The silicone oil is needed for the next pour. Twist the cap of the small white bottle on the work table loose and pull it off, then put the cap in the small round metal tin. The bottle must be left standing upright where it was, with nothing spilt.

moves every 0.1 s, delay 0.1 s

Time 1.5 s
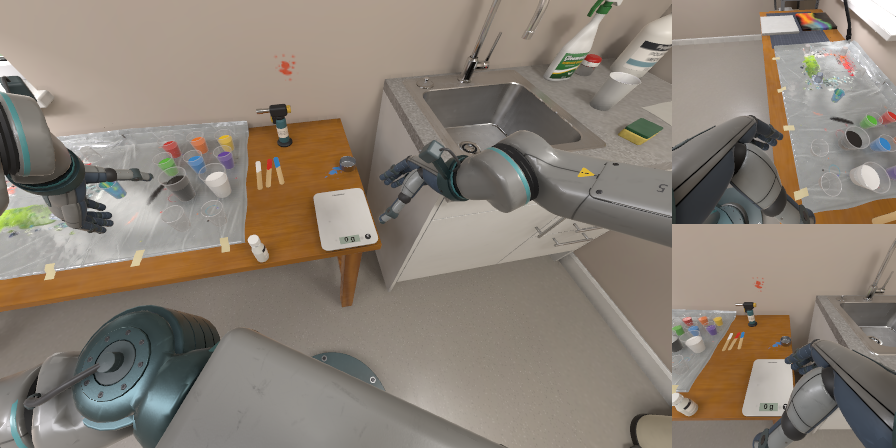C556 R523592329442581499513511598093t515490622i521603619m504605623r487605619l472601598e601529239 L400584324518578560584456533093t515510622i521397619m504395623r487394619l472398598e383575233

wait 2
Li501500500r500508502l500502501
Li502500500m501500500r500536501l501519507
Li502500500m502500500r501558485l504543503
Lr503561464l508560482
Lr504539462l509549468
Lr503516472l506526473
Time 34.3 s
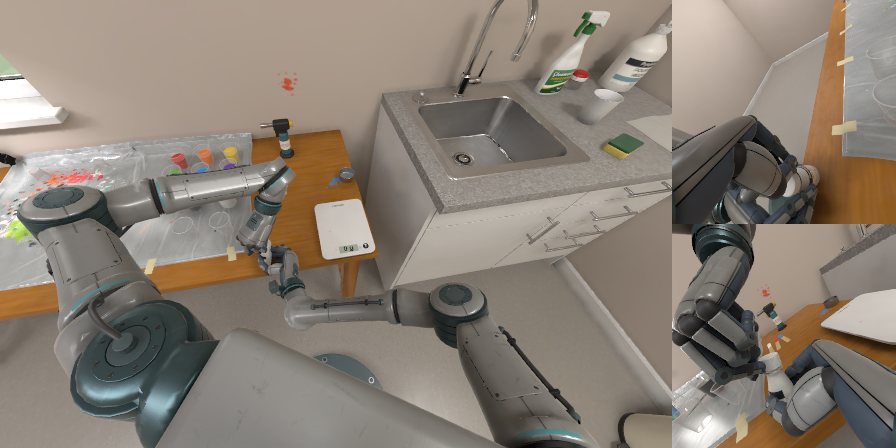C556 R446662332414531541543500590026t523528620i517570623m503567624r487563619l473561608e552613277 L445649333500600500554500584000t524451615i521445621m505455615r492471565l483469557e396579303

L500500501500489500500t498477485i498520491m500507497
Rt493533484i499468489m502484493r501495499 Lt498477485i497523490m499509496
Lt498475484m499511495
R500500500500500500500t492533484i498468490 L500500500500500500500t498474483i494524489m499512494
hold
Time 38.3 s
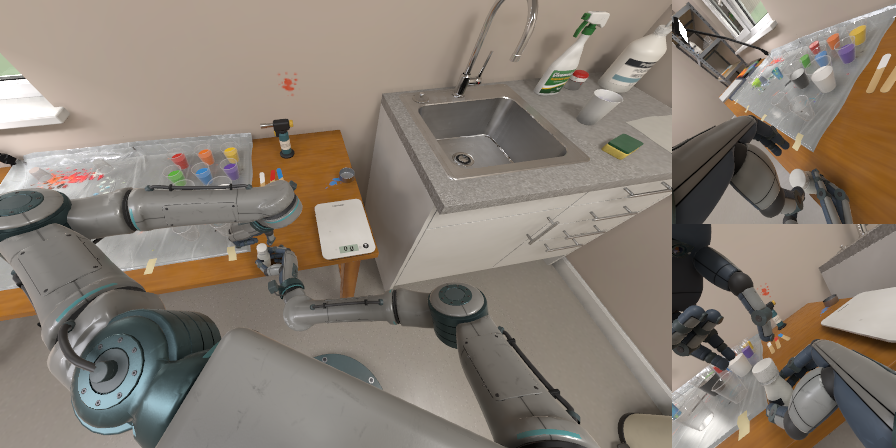C556 R446662332414530541543501590027t516522622i524563623m505564622r488561619l473561608e552613278 L445640334500600500598500479054t515487622i524418623m506418623r491469578l481468570e392573298

R502497502 Lt501490499i500507500m500506499r500500498l501500499
R501497503500500496500 L500503501t500497500i500503500m500503500r500499500l501500500
R499497503500500493500i499477492m501486494 L500505501t501489498i499507500m500506499r500500498l501500499
R498498502499500492500 L500507500t500502500i500498500m500499500r500500501l501500501
R498500502499500493500 L500509500500500499500
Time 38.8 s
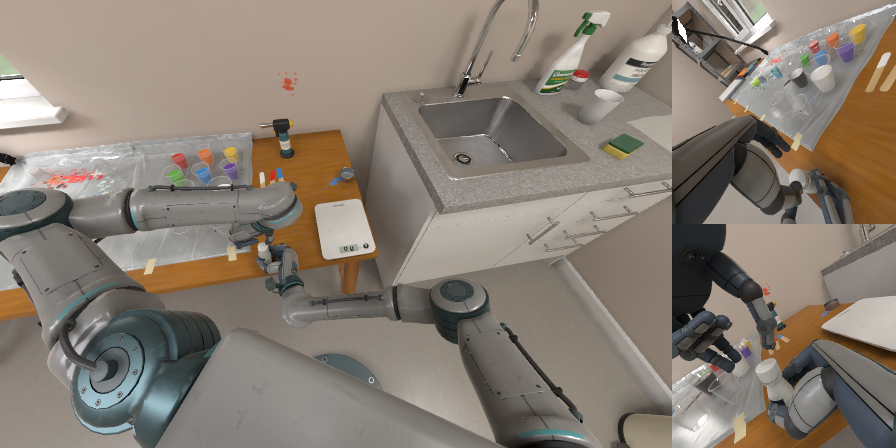C556 R447661332417538541544498590027t515522621i520564623m504565623r488561619l473561608e552610279 L445642334500600500598500479039t516478621i523425623m506424622r491469577l481468570e392573298

R499502502500500496500 L500509500
R500504501 L500508500
R500504500 L500506500
R500505499 L500504500
hold
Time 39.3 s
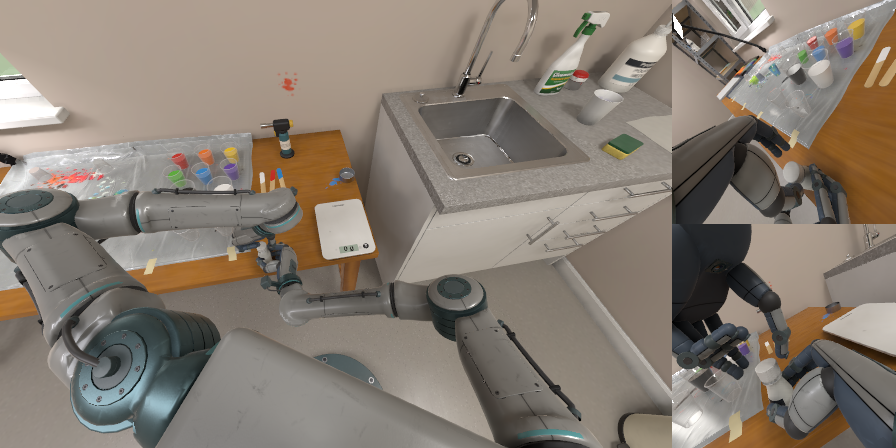C556 R446661333418541541543496590027t515522622i520564623m504565623r488561619l473561608e551610280 L445645334500600500598500479047t515483621i524421623m506421623r491469578l482468571e392574299

R501505500
hold
hold
L502505501502500504500t500496500i500502500m500502500
L503510502503500507500t501482497i499509500m500509499r500501497l501500498e514502517
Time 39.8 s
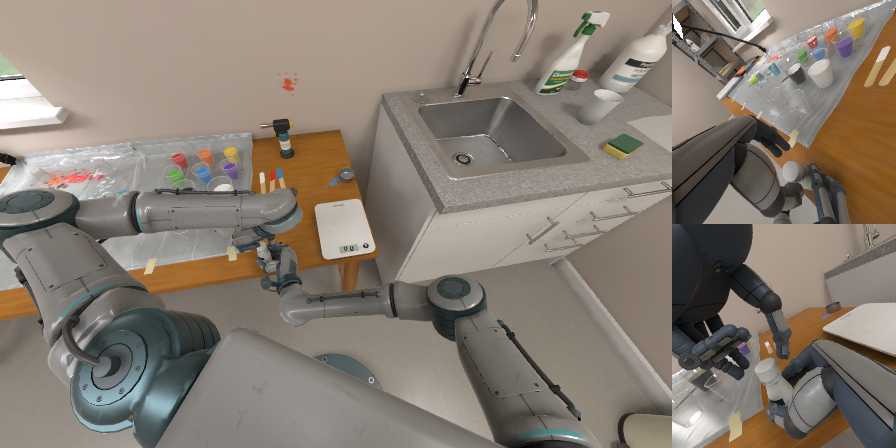C556 R446661333418541541543496590027t515522622i520564623m504565623r488561619l473561608e551610280 L446646335498600502598502479046t515483621i524421623m506421623r491469578l482468571e394574301

R501505500 L502510502502500506500t500494499i500503500m500503499r500500499l501500500e511503512
L500506501t502480495i499512499m500511498r500501497l501500498e504503504
R501505499499500499500 L499503500t499507502i501499500m500498501r500500501l500499501
R501505499 Lt499509502m500498501
Rt503541480r500495498 Lt499513503
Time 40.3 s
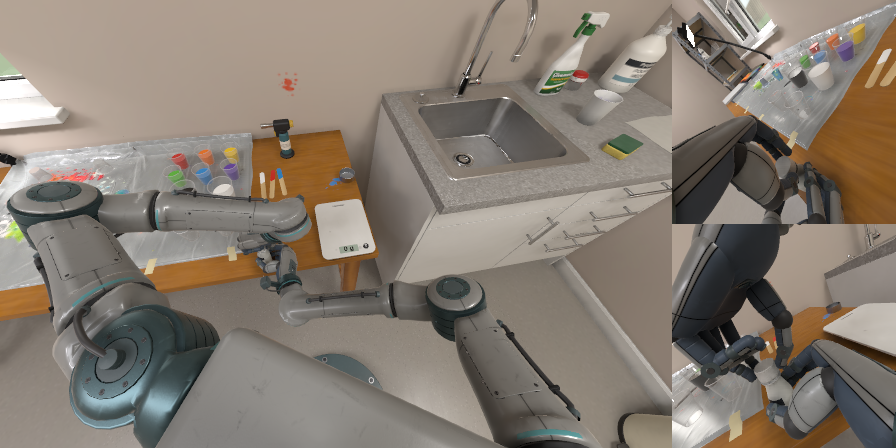C556 R446662333419541541543496590027t515522622i520564623m504565623r488561619l473561608e551610280 L446649335493600504597508479033t515476621i524428623m506427622r491469578l481468570e397575304

Lt500506501
Lt500501500i500499500l501500501
L499499499t500498499
Ri500476492r500497499 L498499497t500493499i500504500m500504500
L499499498t500494500
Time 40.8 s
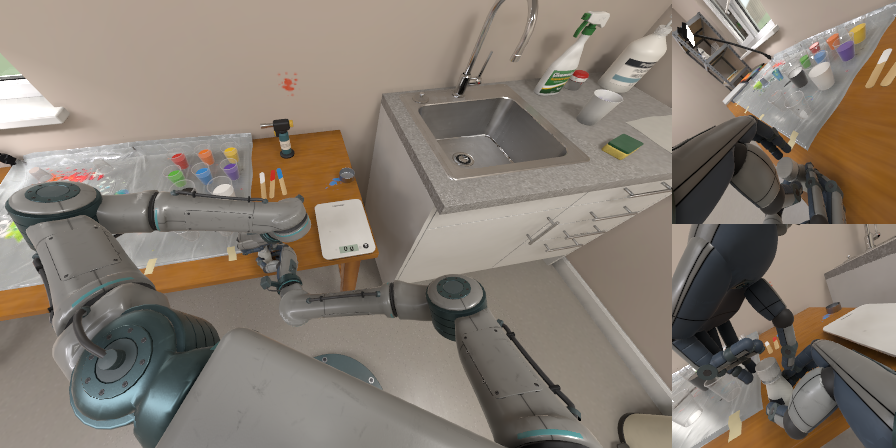C556 R446662333419541541543496590027t516523621i521564623m504565623r487561619l473561608e551609280 L446649334493600503597508479037t515479622i524426623m506426623r491469578l482468571e396575303

Lm500504500
Ri497478493 Lt500497500i500503500m500504500
Lt500496500i500503500m500504500
Lt500496500i500503500m500504500
Lt500496500i500503500m500504500
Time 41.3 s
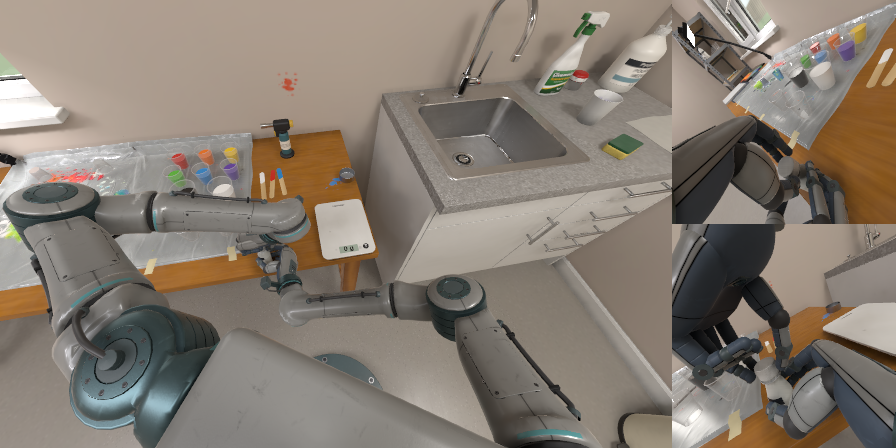C556 R446662333419541541543496590027t517523621i524564623m505565623r487561619l473561608e551610280 L446649334493600504597508479025t515473622i524432623m506433623r491469578l482468571e396575303

Lt500501500i500503500m500504500
Li500503500m500502500
Li500504500m500499500
hold
Li500504500
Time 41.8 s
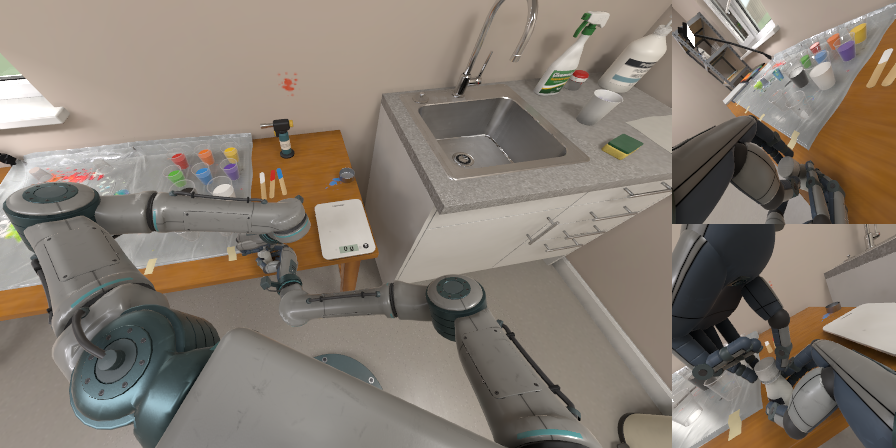C556 R446662333419541541543496590027t517523621i524564623m505565623r487561619l473561608e551610280 L446649334493600504597508479024t515474622i524436623m506434623r491469578l482468571e396575303

Lt501491498i499503499m500505499r500500499
Lt502480494i498508498m500510497r500501496l501501497
Lt502478492i498509497m500511496l502501496
Lt502476490i498512496m499511495r500501496
Lt503473489i498515496m499514494r500501496l502500496
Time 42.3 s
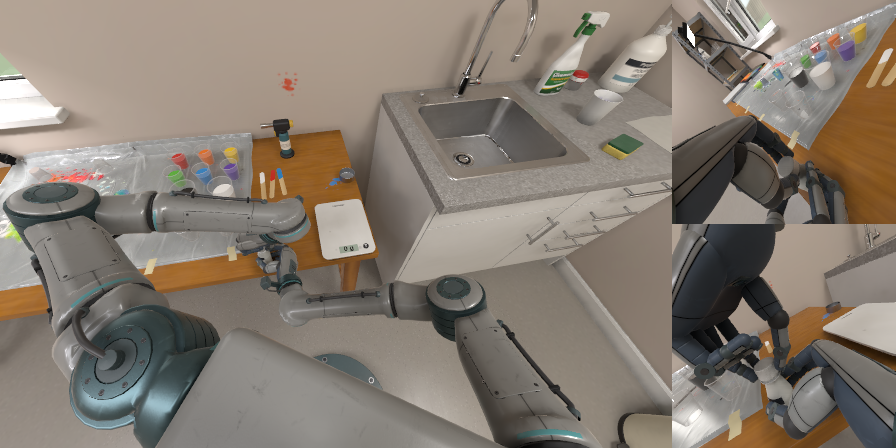C556 R446662333419541541543496590027t517523621i524564623m505565623r487561619l473561608e551610280 L446649334493600503597508479019t515471621i524437623m506436623r492470575l483469567e396575303

Lt503472487i497516495m499515493r500501496l501501496
Lr500501496l501501496
Lr500501496l501501496
Lr500501496l501500496
Rt503540481i496477492r501496499 Lr500501496
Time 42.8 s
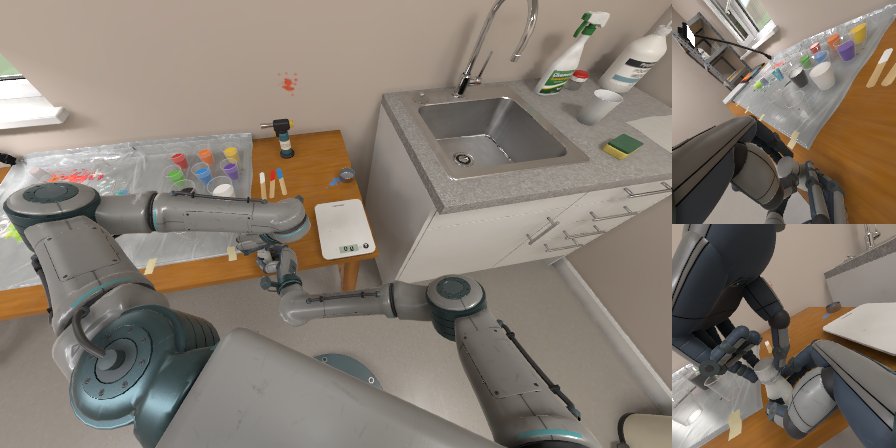C556 R446662333419541541543496590027t516523621i524564623m505565623r487561619l473561608e551610280 L446649334493600503597508479018t515471621i523437623m505437622r492471570l484470560e396575303

L500499500t503472488r500501496l500500498
hold
Ri500475492 Lt504470486i498517495m500515493r500500497l500499499
Lt505466483i498519494m500517492r500500497l500499499
Lt505462480i497521492m500519490
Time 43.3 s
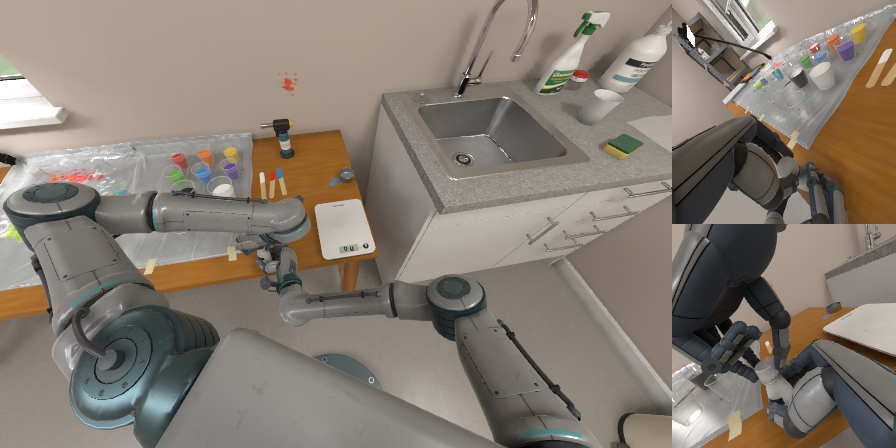C556 R446662333419541541543496590027t517523621i523564623m505565623r488561619l473561608e551610280 L446649334493600503597508479018t515471621i524438623m506437622r492472566l483469557e396575303

Lt502480493i498510497m499510496r500500499
Ri496477492 L499500499t499500500i499500500m498500500r500500501l500501501
Lt500502500i500497500m497498500
L499500498t500504500i500496500m499496500
Ri500475492 Lt500505499i500493500m500493500r500500503l500500502
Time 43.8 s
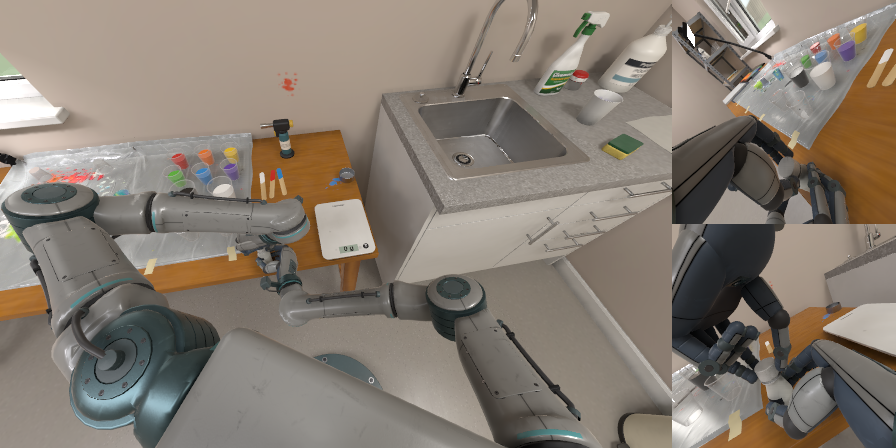C556 R446662333419541541543496590027t517523621i519565623m504565623r488561619l473561608e551610280 L445649333493600504597508479025t515475622i523435623m505435622r492472567l483470558e396575303

Li500493500r500498505l500499508
L500500500t500502500i500496500r500499505l500499507
Lt500495500i500503500m501504500r499497509l499498511
Lt500495501i500503500m501504500
Lt500495500i500503500m500504500
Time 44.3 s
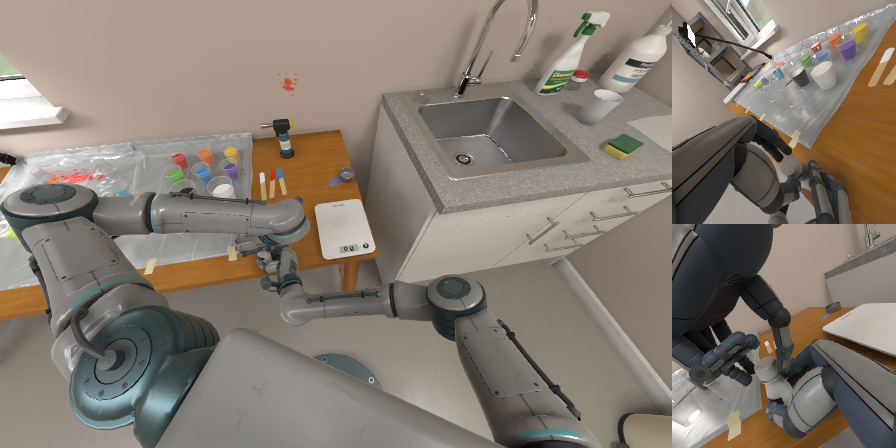C556 R446662333419541541543496590027t517523621i523564623m505565623r488561619l473561608e551610280 L445649333493600504597508479027t515475622i523432623m506432623r491469577l482468569e396575303

Lt500496500i500504500m500504500
Lt500501500m500504500
Li500504500m500504500
Li500499500m500504500
Lm500504500
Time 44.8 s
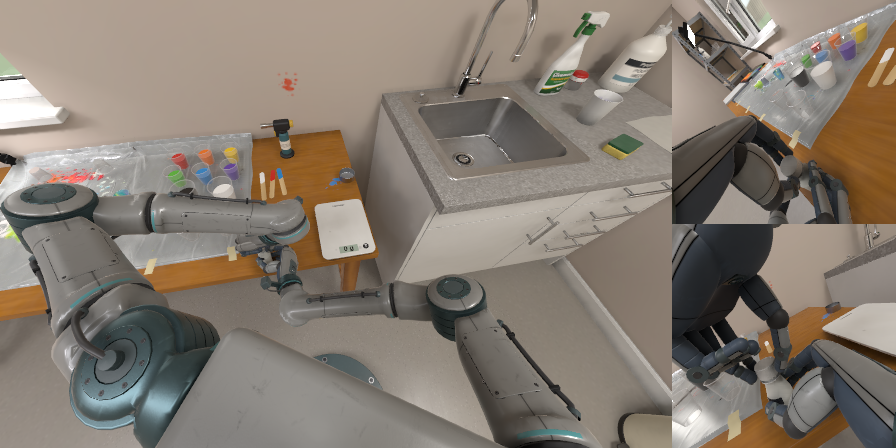C556 R446662333419541541543496590027t517523621i523564623m505565623r488561619l473561608e551610280 L445648333493600504597508479023t515475622i524435623m506438623r491469579l482468570e396575303

Lm500504500
Lt501493499i500504500m500502499r500500499l501500500
Rt501541481i497476492 Lt502482494i499510498m500507496r500501496l501500497
Lt502479493i499511497m499509495l502501496
Lt502478492i498511497m499510495r500501496
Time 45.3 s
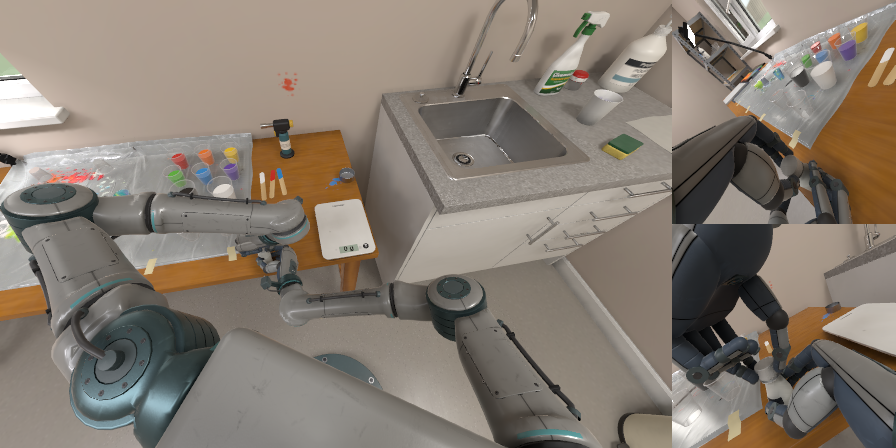C556 R446662333419541541543496590027t517523621i521565623m505565623r488561619l473561608e551610280 L445649333493600503597508479018t515472621i524435623m506441622r491469576l482468568e396575303

Lt503475490i498513496m499511495r500501496l502501496
Lt504472488i498516495m500512494r500501496l501501496
Lr500501496l501501496
Lt505470487i497518495m499513494r500501496l501501496
L500500501t502484495i498509498m499506497r500500499l500500499
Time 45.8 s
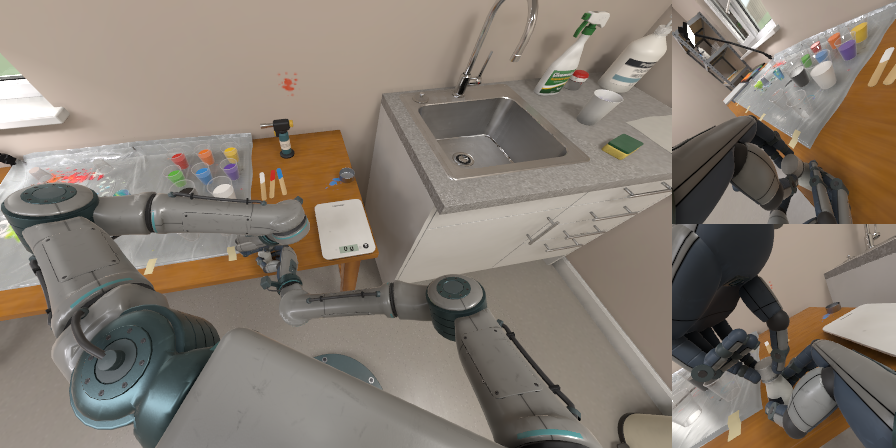C556 R446662333419541541543496590027t517523621i521565623m504565623r488561619l473561608e551609280 L445649333493600503597508479016t514471621i524436623m506442621r492471571l484470562e396575303

L500500502t500501500i499500500m499500500r500499502l500499502
L500500503t500502500i500498500m501497500l500500502
Lt500504500i500496500m500496500l500500502
Rt500540481i499474491 Lt501507500i500491500m500487501r500500502l500500503
Lt501507500i500493500m500484501r500499503
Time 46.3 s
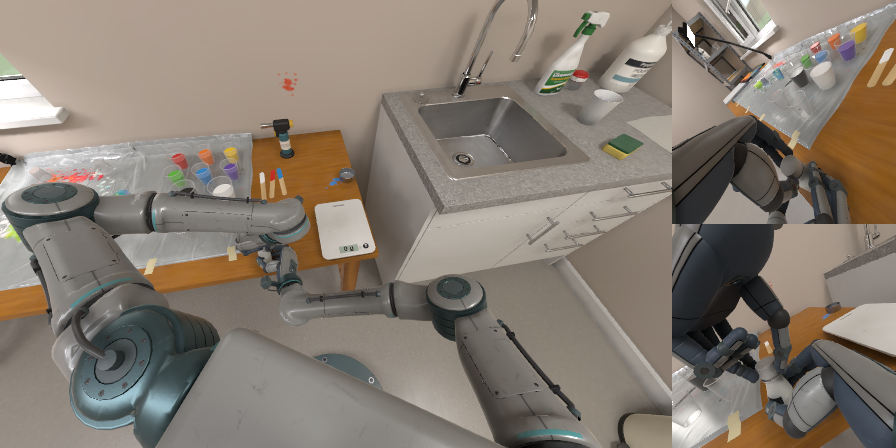C556 R446662333419541541543496590027t517523621i519565623m504565623r488561619l473561608e551610280 L445649334493600504597508479027t514476621i524431623m506436622r492470574l483470564e396575303

Lt501504500m500488501r500499503
Lt501500500m500496500r500499502l500499503
Ll499498505
Rt500540481i503473491 Lm500501500r500500501
hold
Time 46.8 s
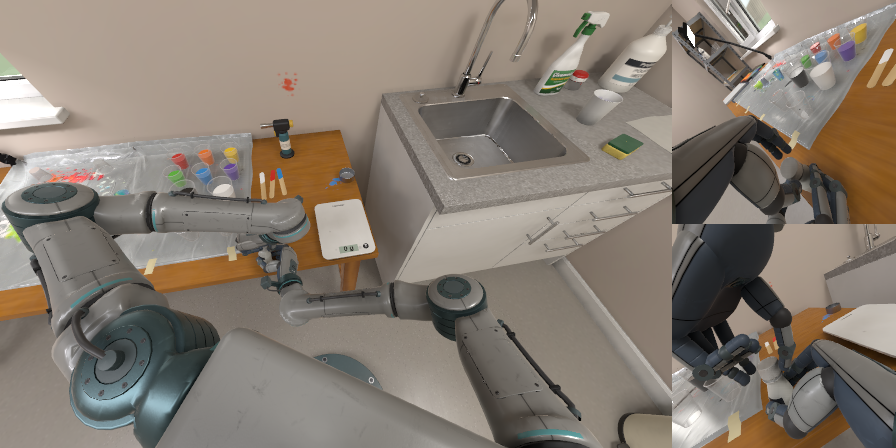C556 R446662333419541541543496590027t517523621i518565623m504565623r488561619l473561608e551609280 L445649334493600504597508479037t515479621i524427623m506426622r492469578l482468569e396575303

hold
Ri500475492
R500503500 L500498500t500504500i500495500m500496500
R500502500 L500495500
R501500501t498522493i497488497m500493497r500498500 L498492501499500498500
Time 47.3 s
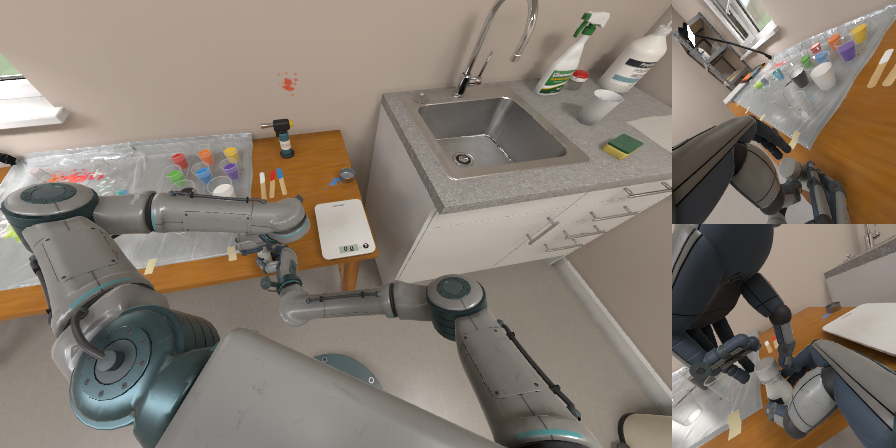C556 R446662333419542541543496590027t517523621i524563623m505565623r488561619l473561608e551609280 L446647333493600504597508479043t515481621i524423623m506423622r492469578l482468570e396574303

R501499501t500501500i498501500m499500500r500499500 L495490503497500494500i500499500
R501499501t500498500i498503500m500502500r500502500l500502500 L495492503498494493500
R500499500t501497499i500505500m500504500r500504500l500505500 L497496501499484497500
Rt500493499i500512500m500511500r500513500l499513500 L499499501500472500500
Rt499492500i499513500m500513500r500517500l500513500 L500500501500460500500
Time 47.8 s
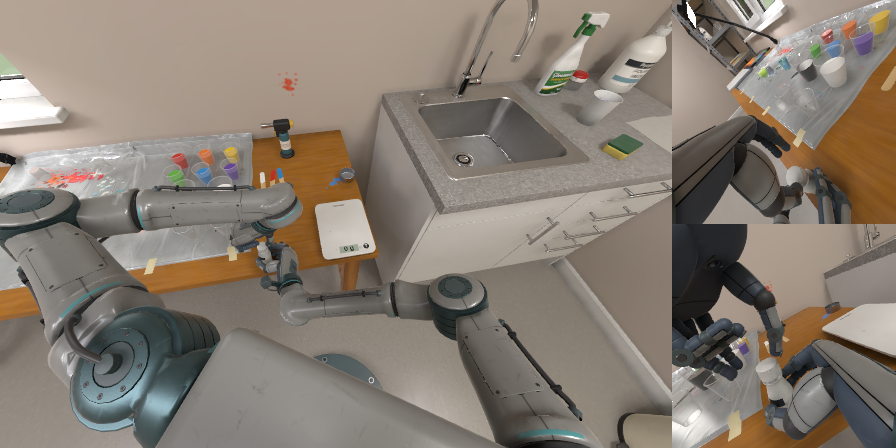C556 R446661333419542541543497590037t517518621i523570623m504570623r488566620l472567608e551609280 L444644334500600501600500502045t515483621i524422623m506422622r492469578l482468570e394574301

R499500500t498496501m500509500l500514499 L499501500500453500500
Rt499500501i499504500 L499500500499451500500
R499500499500500501500t499502500r500502500l500505499 L499500500499450500500
R500500499501500503500t500502500 L500500500500450500500e498510496
R500501500501500505500 L500500500500451500500
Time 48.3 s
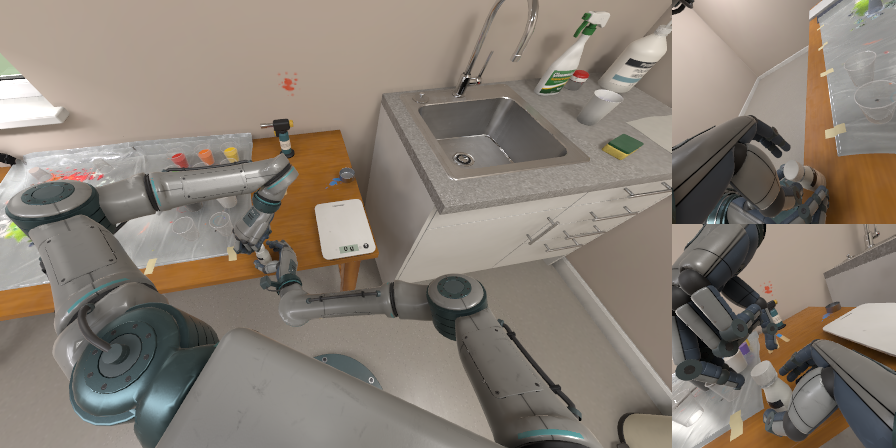C556 R446661333418540541543497590050t515515622i521580623m504579623r488580620l472581607e551609280 L444644334500600501559499581045t515483621i524422623m506422622r492469578l482468570e396576303

R499501500501500507500i500499500 L500500500500451500500
R499501499502500508500 L500500500500450500500
R499501499502500508500 L500500499500450500500
R499501499501500507500 L500500499500450500500
R499501499501500506500 L500500500501450499500
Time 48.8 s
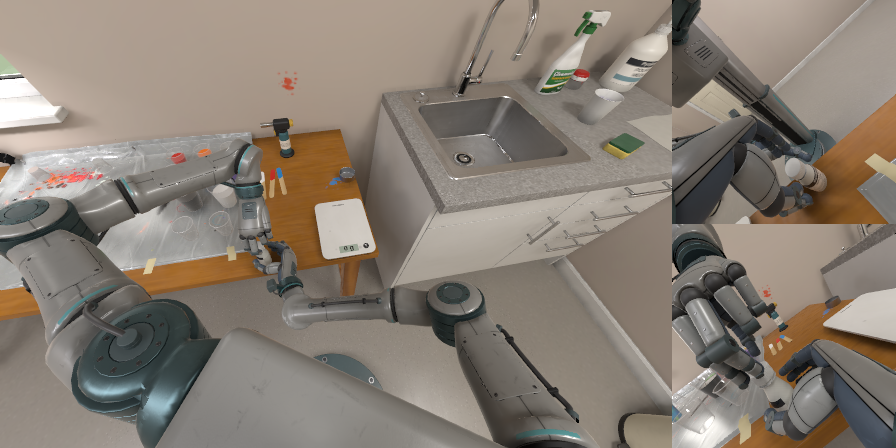C556 R445661332413527542543500590049t515516622i521579623m504579623r488580620l472581607e551613278 L444644334499600500470500595045t515483621i524422623m506422622r492469578l482468570e390576294

R500501499501500504500 L500500500501450499500
L500500499500450499500e483486463
Re500502497 L501500499500456499500
Re501503498 L501500499500466499500e490488472
L501500499500478499500
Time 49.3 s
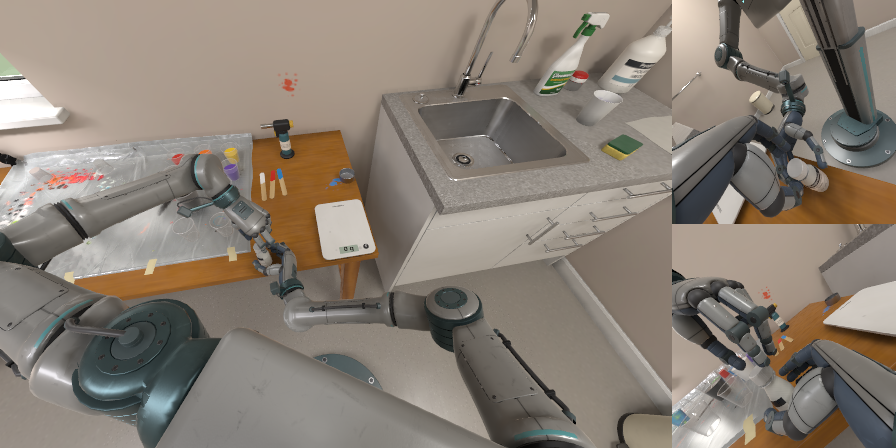C556 R445661332412524542543501590049t515516622i521579623m504579623r488580620l472581607e551615276 L444644334500600500409500542045t515483621i524422623m506422622r492469578l482468570e382571278

hold
hold
L500501500501500500500
hold
hold
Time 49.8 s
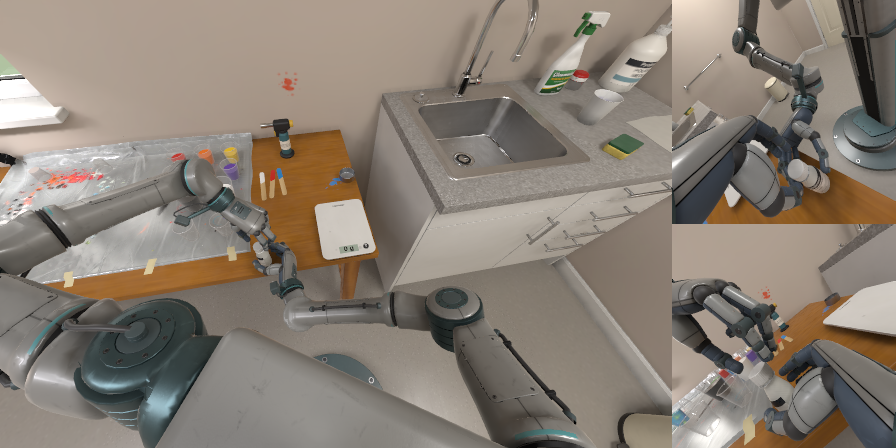C556 R445661332412524542543501590049t515516622i521579623m504579623r488580620l472581607e551615276 L444644334501600501406500534045t515483621i524422623m506422622r492469578l482468570e381570275

R498500500t500503500i500501500m500499500r500498500l500499500 L499503498t500497500i500502500m500501500
R496501499t501515497i499495499m500496499r500495500l500496501 L497505497t500491499i499504500m500504500r500500497l501500499
Rt500504500i500498500m500495500r500495500 L497504497t500497500i500502500m500501500r500500499l500500501
Rt500503500i500495500m500495500r500495500 L499502499t500502500i500499500r499500500
Rt499500501i500496500m500496500r500495500l500495501 Lt500505501r500500501
